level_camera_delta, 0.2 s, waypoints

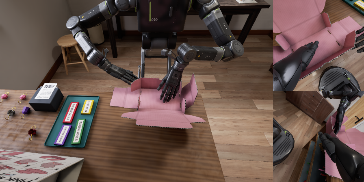R -113 664 685, 11 99 -2, 97 -11 -20, 28, tips 55 104 74, 26 143 97, 5 150 106, -16 144 99, -40 122 85. L 131 632 629, -27 85 46, 21 -41 89, 30, tips 55 -104 75, 27 -144 97, 4 -153 102, -17 -145 97, -40 -122 86. Base. Camera 1454, -3 74 67, 100 4 0

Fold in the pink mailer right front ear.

R510499467499500496501m500503496r498501499l499500499 L504512507512499498485i500501500m487512511r499506506l500500499 B500500500
